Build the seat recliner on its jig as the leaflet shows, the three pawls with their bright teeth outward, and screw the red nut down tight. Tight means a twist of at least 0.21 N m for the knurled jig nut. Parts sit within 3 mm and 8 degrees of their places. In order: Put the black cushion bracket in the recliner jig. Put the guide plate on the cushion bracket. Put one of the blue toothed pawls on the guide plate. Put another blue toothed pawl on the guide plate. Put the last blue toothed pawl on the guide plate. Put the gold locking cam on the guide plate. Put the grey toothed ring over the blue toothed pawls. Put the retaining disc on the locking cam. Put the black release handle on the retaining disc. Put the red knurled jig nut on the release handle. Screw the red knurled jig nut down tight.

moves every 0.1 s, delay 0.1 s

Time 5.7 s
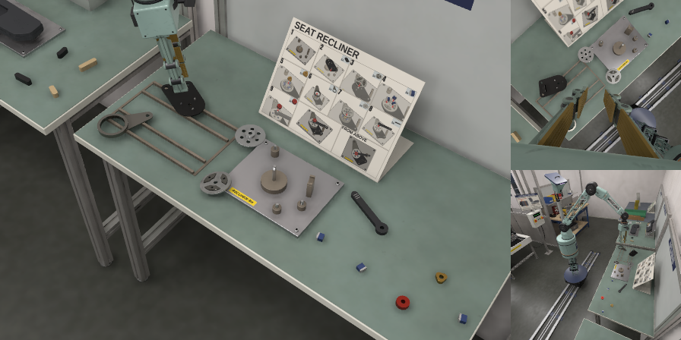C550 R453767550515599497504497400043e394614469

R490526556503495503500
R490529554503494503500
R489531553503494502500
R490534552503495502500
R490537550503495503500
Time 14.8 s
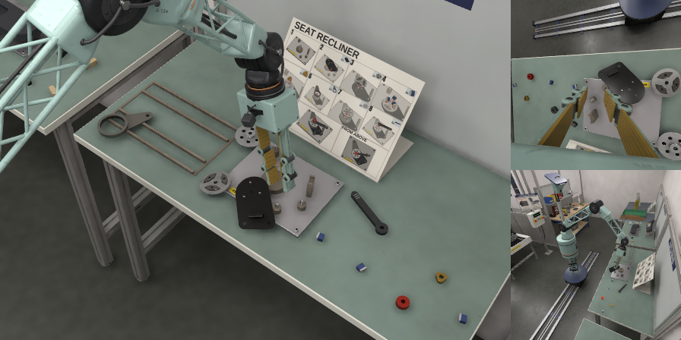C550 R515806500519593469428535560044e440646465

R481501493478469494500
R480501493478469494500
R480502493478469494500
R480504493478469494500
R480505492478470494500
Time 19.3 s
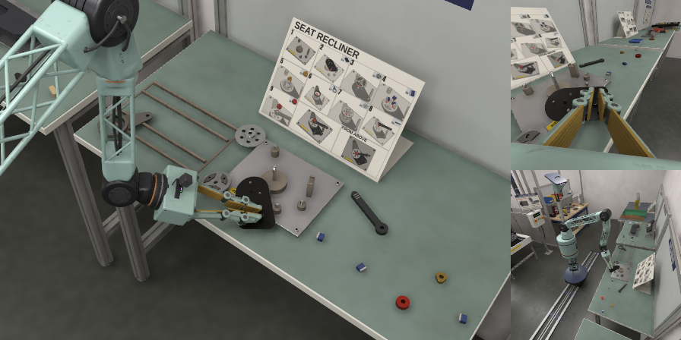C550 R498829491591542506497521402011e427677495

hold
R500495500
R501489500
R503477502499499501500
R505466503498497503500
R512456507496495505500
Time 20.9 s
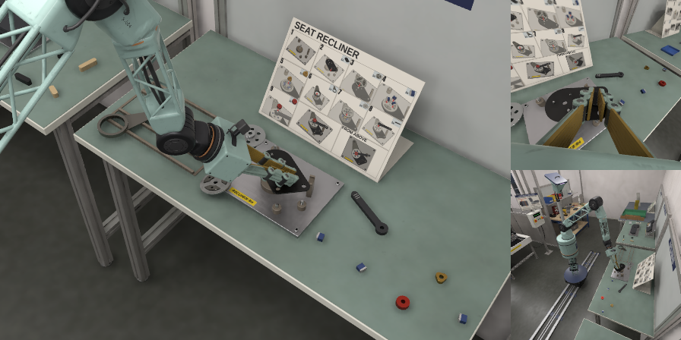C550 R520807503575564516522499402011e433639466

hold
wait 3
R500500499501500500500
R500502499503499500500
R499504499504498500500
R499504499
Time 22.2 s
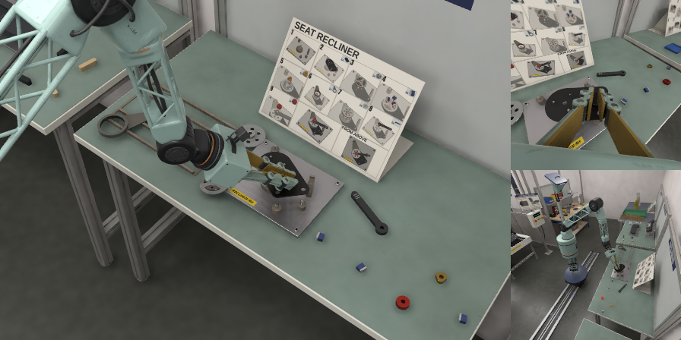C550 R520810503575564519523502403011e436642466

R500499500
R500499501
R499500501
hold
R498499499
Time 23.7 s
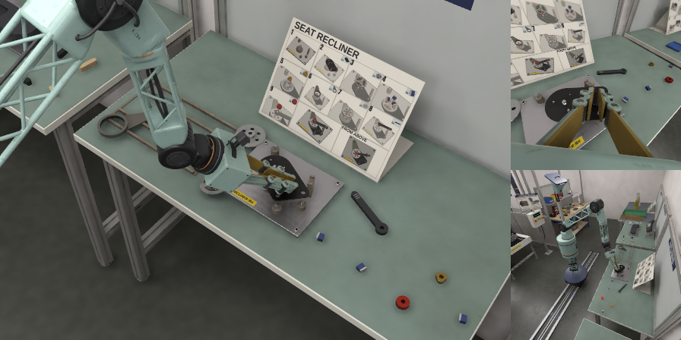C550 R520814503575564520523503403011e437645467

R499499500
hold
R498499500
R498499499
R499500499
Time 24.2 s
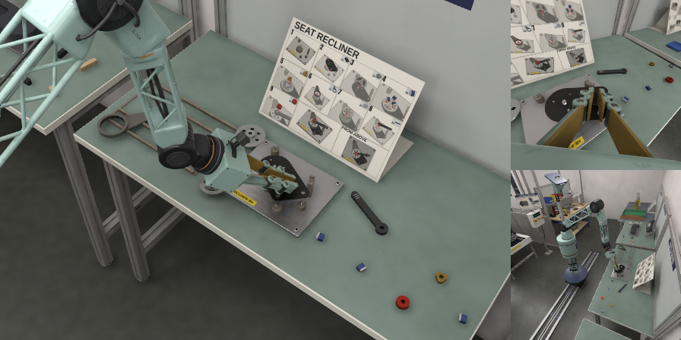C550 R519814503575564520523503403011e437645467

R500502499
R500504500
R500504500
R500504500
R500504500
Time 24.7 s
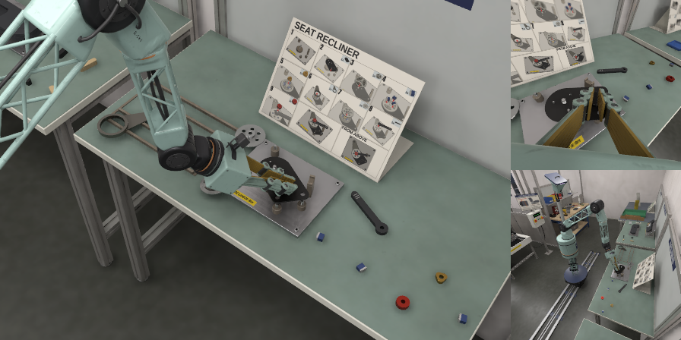C550 R519816503575564520523503403011e438647468

R500505500
R500505500
R499504500
R499504500
R499504500
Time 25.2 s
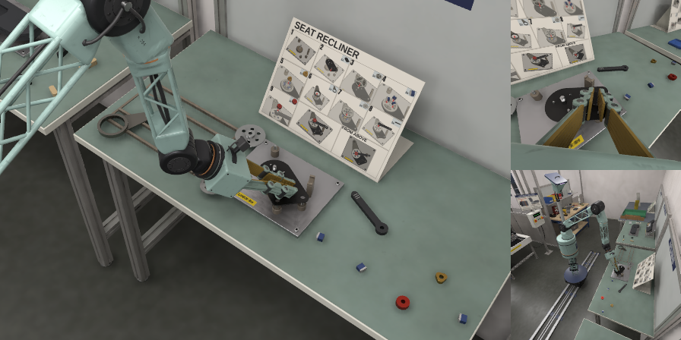C550 R520819503575564520523503403011e439649469

R500505500
R500505500
R500505500
R499504500
R499504500
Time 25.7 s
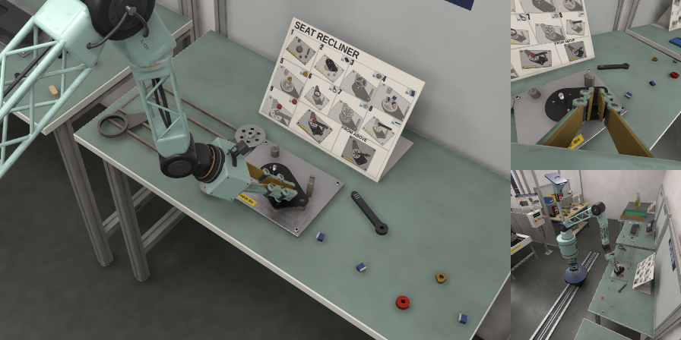C550 R520822503575564520523503403011e440652470

R500504500
R500504500
R500504500
hold
hold
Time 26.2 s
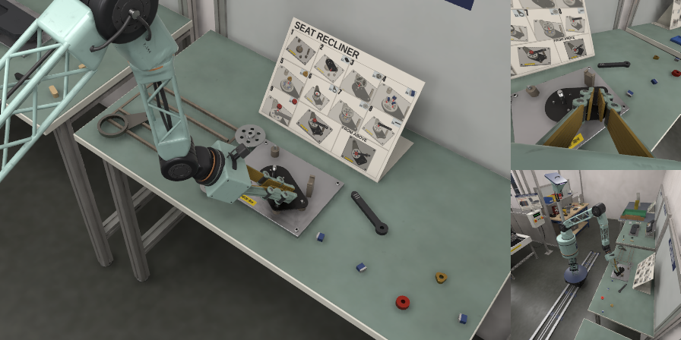C550 R520824503575564520523503403011e441655471

R499499500
hold
R500500500500500500510
R500500500500500500508
hold
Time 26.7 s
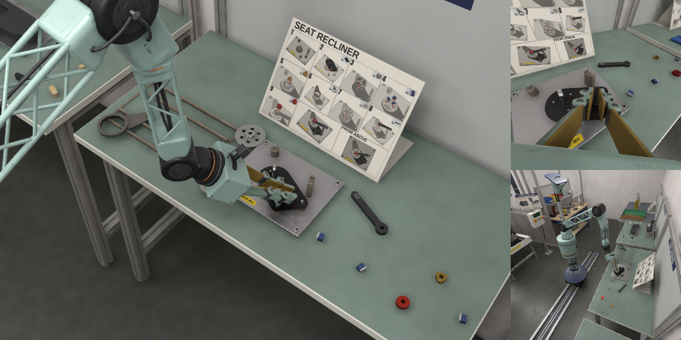C550 R520825503575564519523502403018e441655471

hold
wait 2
R500494500
R499487500500500500540
R495473501500500499540
R490462503499500499540
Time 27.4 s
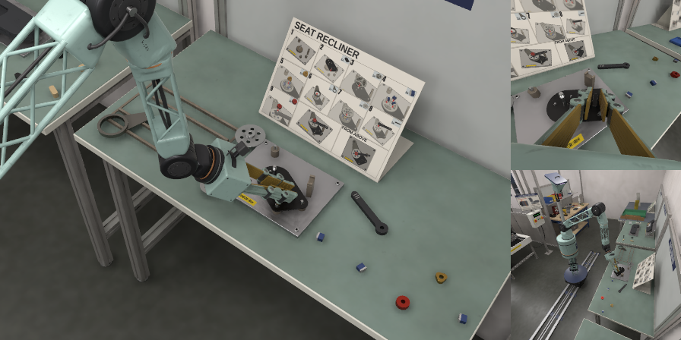C550 R519821503575563520523503403019e440653470

R480455506498500498540
R472454509497501497540
R462461513496501496540
R455468515496501496540
R449480516496501496535
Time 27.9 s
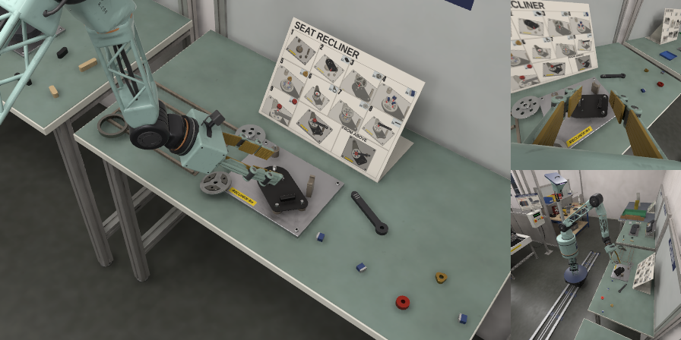C550 R505799507577561518524498403080e424635470

R447490517496501496500
R446502518496501495500
R447513517496502495500
R450525516496501495500
R455534514496501496500
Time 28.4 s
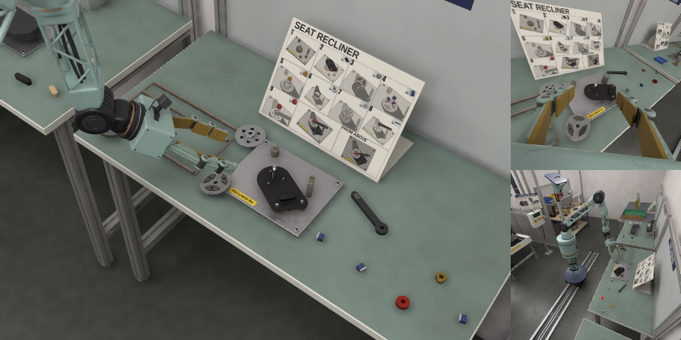C550 R477798516582556514523491403108e401633484

R464541511496501496500
R472542509496501497500
R482534505497500498500
R490523502499500499500
R496511501
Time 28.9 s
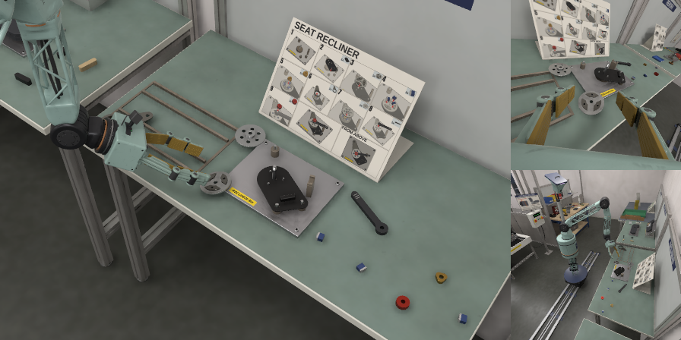C550 R462817520585552510521484404108e388654504

hold
hold
hold
hold
hold
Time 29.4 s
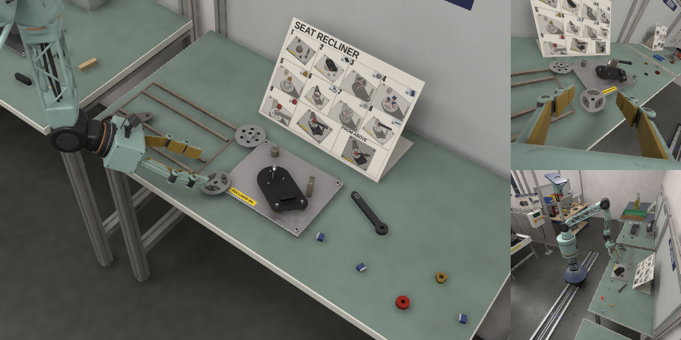C550 R462819520585552510521484404108e388657506

hold
hold
R502503500500500500491
R505507501499500500500
R509513502
R512517502499500500500
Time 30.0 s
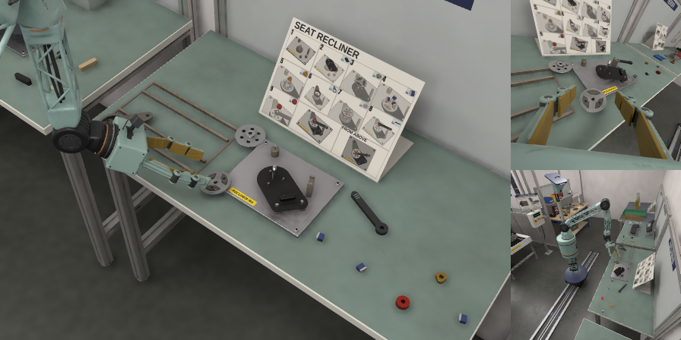C550 R463821521585552510521483404098e389658506

R513519502499499500500
R513517502499499500500
R510514501
R508511501
R505507500
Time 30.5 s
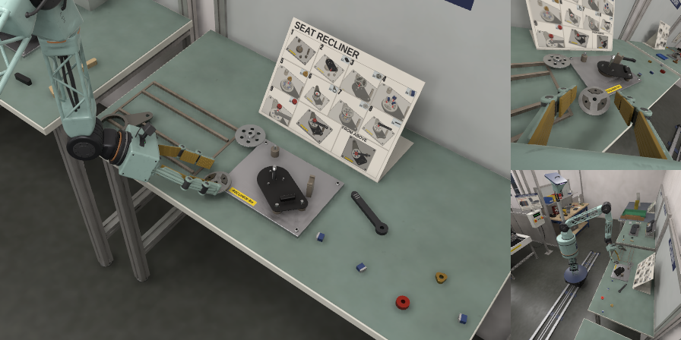C550 R469830522585552509522482404099e395667508

R503504500
hold
R500501500500500500500
hold
hold
R500500500500500500475
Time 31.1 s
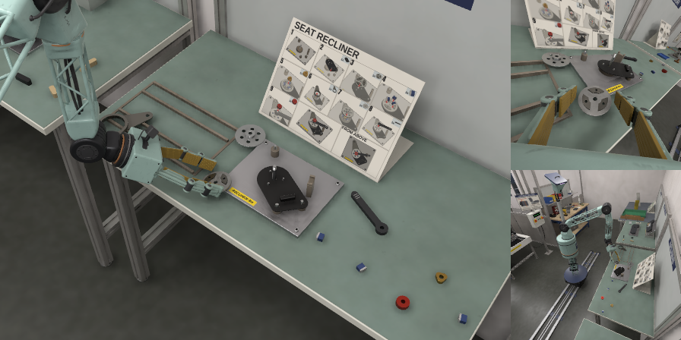C550 R470831522585552509522482404099e396669509

hold
hold
hold
hold
hold
hold
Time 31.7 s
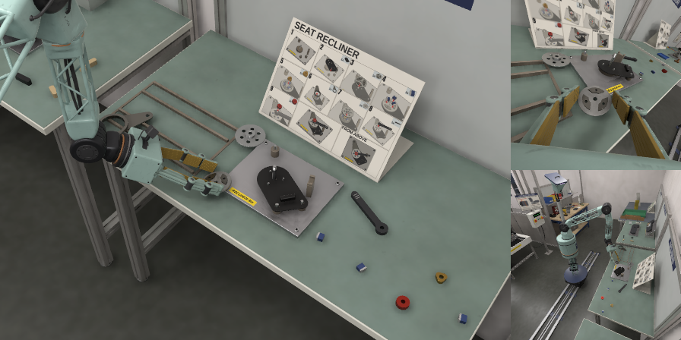C550 R470831522585552509522482404086e396669509

hold
R501496500
R501490500
R505479500501502501500
R510469500502504502500
R521462499503507503500
R531460498504509504500
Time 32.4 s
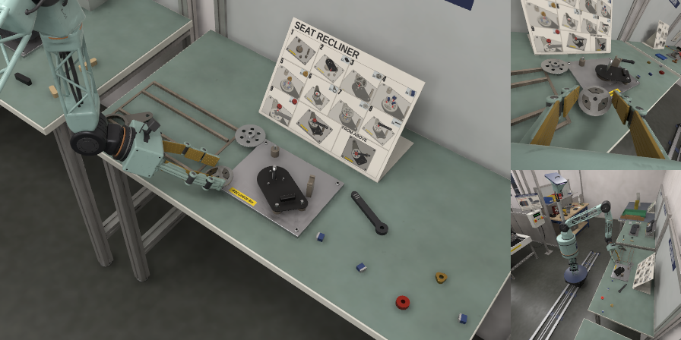C550 R472824522585553508520483403086e397662505

R541465499505510505500
R548471499505511505500
R552479499506511504500
R553487499506510504500
R547498498506510503500
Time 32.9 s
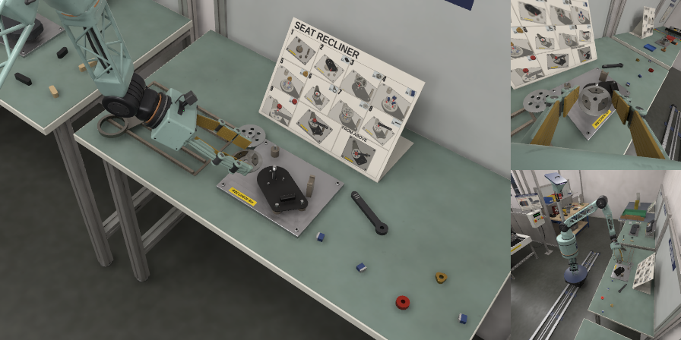C550 R494807521580560496501492400086e407645490

R538506499506509503500
R523509500505506501500
R510508499503502500500
R502504499
hold
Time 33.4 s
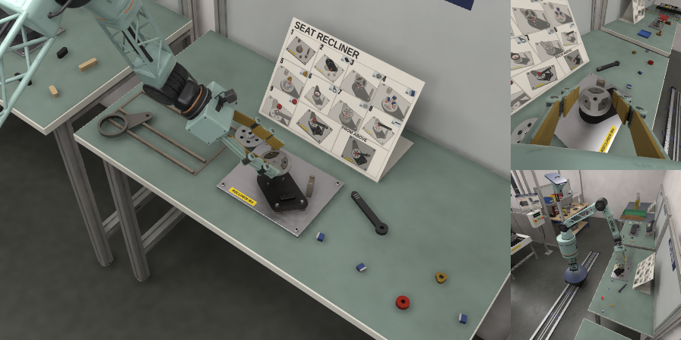C550 R511809521575566490487500401086e418648485

R499500500500500500500
hold
hold
hold
hold
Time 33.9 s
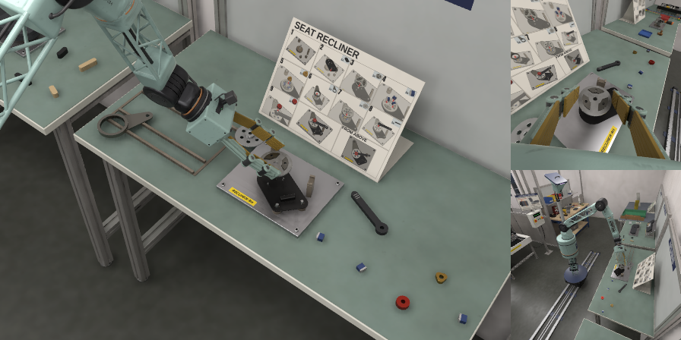C550 R511810521575565491488500401086e418649485

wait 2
R499501500
R499502500
R499504500
R499505500
R500505500
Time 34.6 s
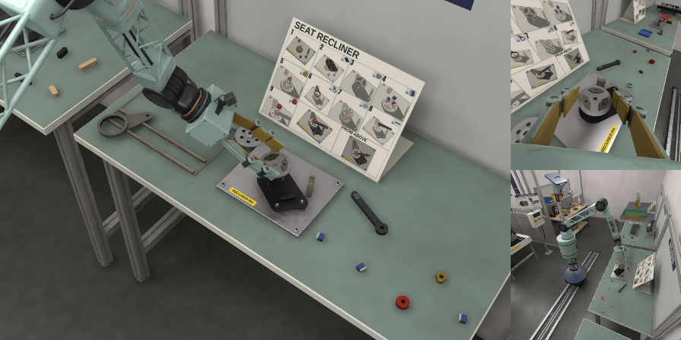C550 R511811521575565491487500401086e418650486

R500504500
R500504500
R500505500500500501500
R500505500
R500504500
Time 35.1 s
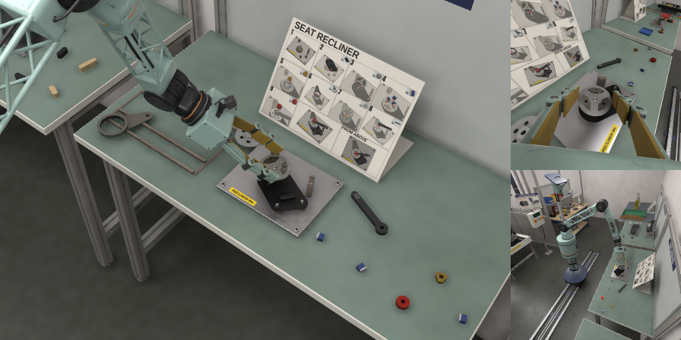C550 R511814521575566491487500401086e419652487

R500503500
hold
hold
R499501500
hold
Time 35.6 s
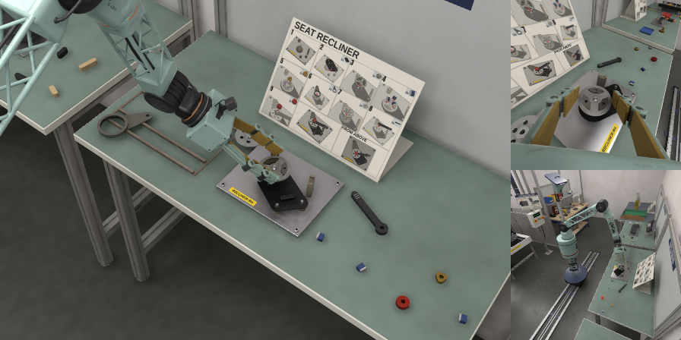C550 R511815521575566491488500401086e419652487

R499501499
R501500499
R502499500
R501501500
R500503500
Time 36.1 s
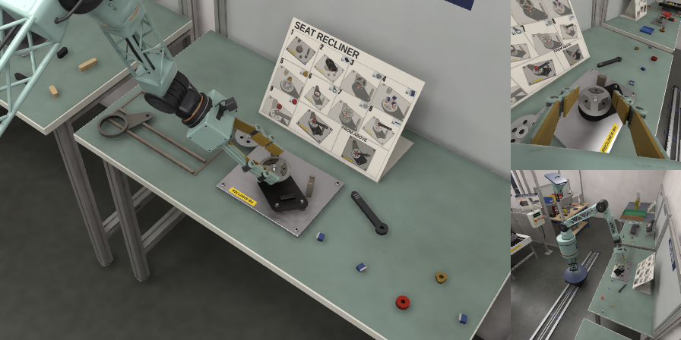C550 R511815521574566491488500401086e420653487

R500505500
R500505501
R500505500
R500505500
R500506500
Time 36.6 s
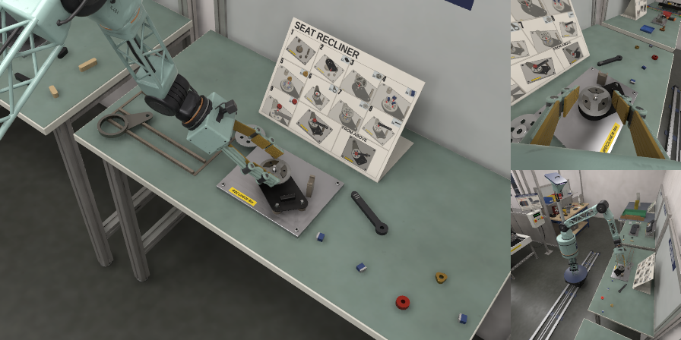C550 R511818521575566491487500401086e420655488

R500506500
R500506500
R500505500
R500504500
R500504500
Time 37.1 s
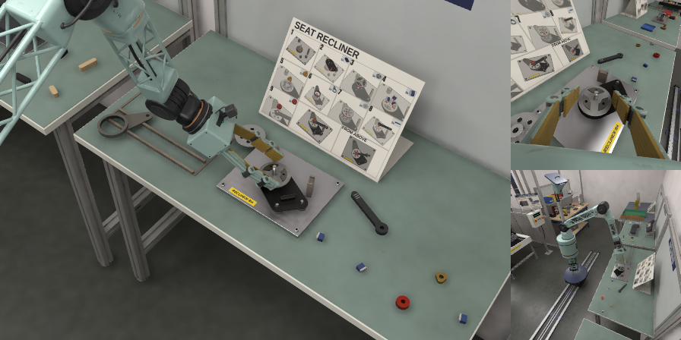C550 R511821521575566491488500401086e421657489

R500505500
R500506500
R500506500
R500505500
R500504500
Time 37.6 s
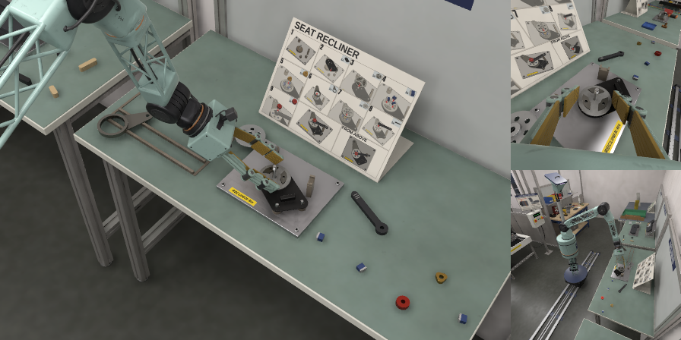C550 R511824521575566491488500401086e422660490

hold
hold
R500501500500500500510
R500501500499500500509
hold
hold
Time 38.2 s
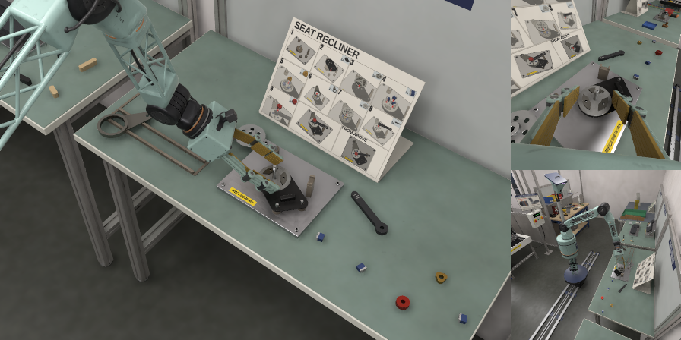C550 R511825521575566491488500401088e422661491

hold
hold
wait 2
R500494500
R500486500
R501474498501501500500
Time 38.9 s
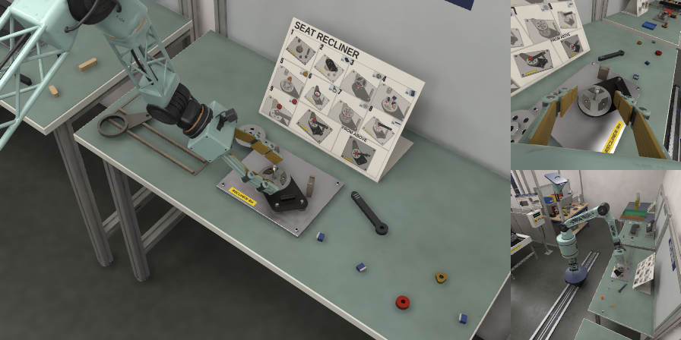C550 R511825521575566490488500401095e422660490

R503467495500502500460
R509464486500504500460
R515467474499507500460
R523478461499510499500
R528489452499511499460
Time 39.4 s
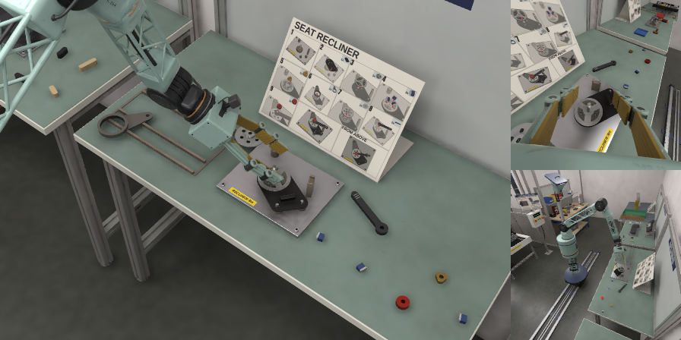C550 R514809515574566487483500402083e421647483

R529504449499511499473
R529513449499511498500
R525524455499510498500
R521531463499509498500
R514528475499507498500
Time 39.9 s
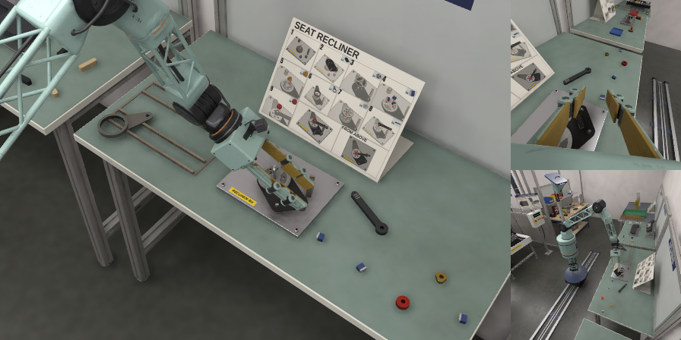C550 R529811490571565474465500406055e434650474

R508522486499505499500
R502511495
hold
R499500500
hold
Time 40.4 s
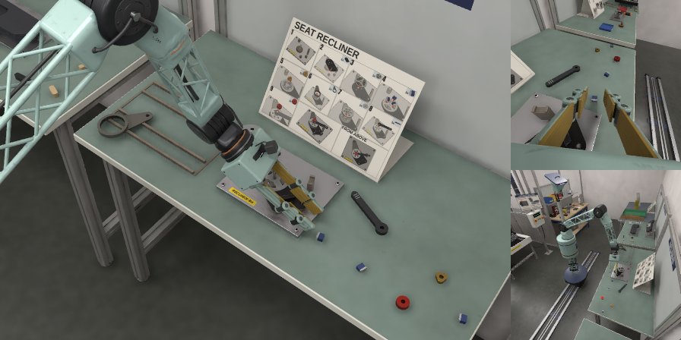C550 R533820483570564467458500409042e440659475

hold
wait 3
R502503499
R504507498500499500500
R508513497500498500500
R510517496500498500500
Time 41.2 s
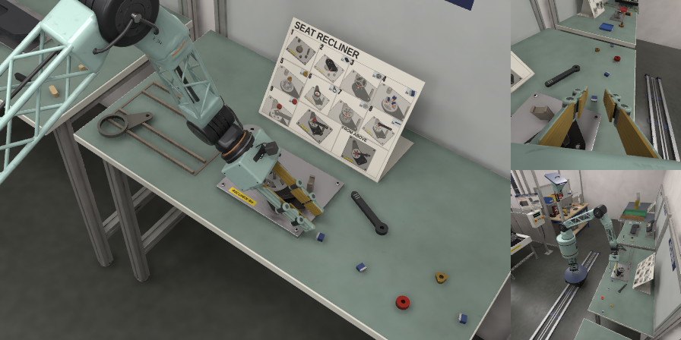C550 R534821483570564468458500409042e441660475

R511519495500498500500
R510518495500497499500
R508515496
R507512498
R505507498
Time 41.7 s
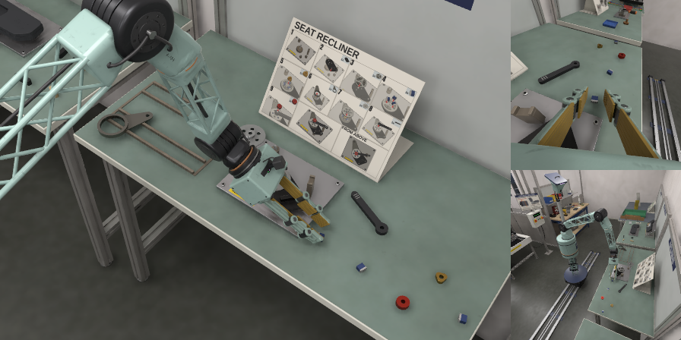C550 R539830480571563470461499408042e446668474

R502504498
R501502499
hold
hold
hold
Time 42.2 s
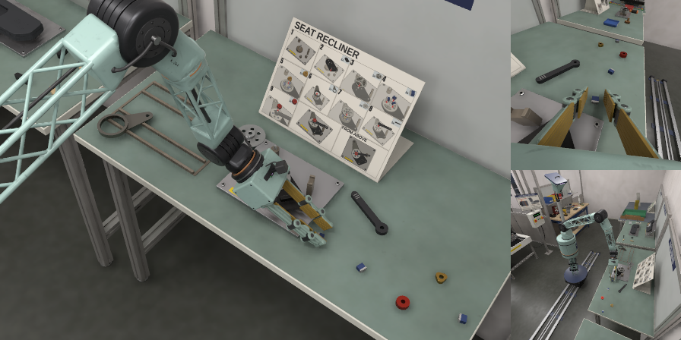C550 R540833480572563470462500408042e448670474

R500500500500500500465
hold
hold
hold
hold
hold
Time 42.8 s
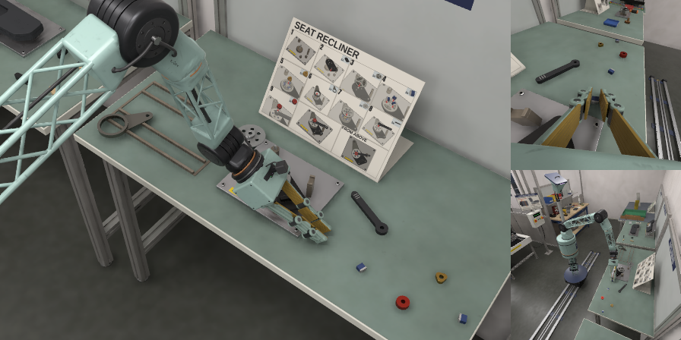C550 R540832480572563470462500408017e448670474

hold
hold
R500495500
R499489501
R496478505500499501500
R492470510500498501500
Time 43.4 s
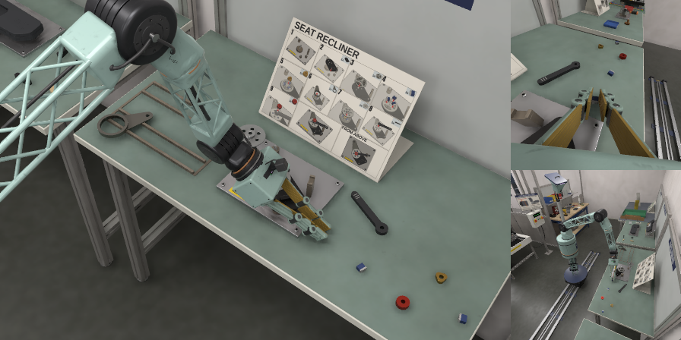C550 R540829480572563470462500407017e447668474

R485463518500496500500
R478462527500495500500
R472466535499495500500
R469472538499495500500
R467478542500494500500
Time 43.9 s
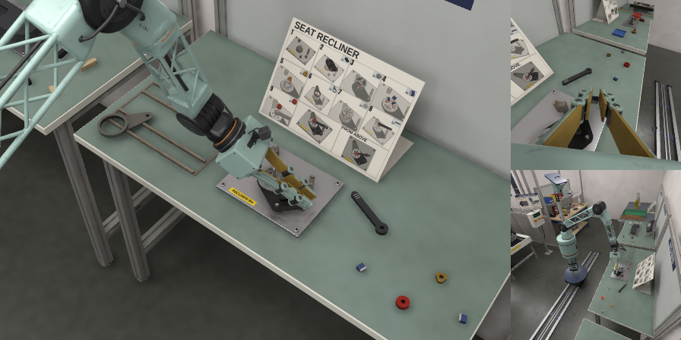C550 R529811493574563477471500404017e435652474

R465484543500494500500
R464490544500494500500
R464497544500493500500
R468505538500493501500
R475512530500493501500
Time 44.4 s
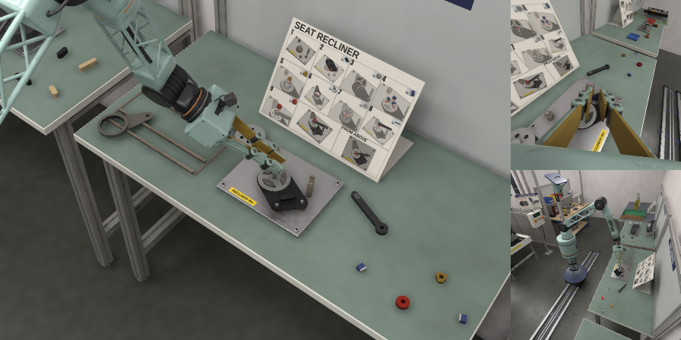C550 R510805515576563486482500402017e418646483

R486519518
R494522508501497500500
R499518503
R500512500
hold
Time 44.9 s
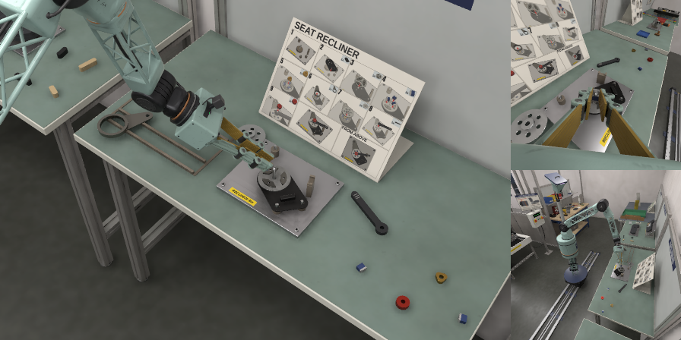C550 R505814522577563490487500401017e415652490

hold
hold
R500500500
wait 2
R500501500
R501503500
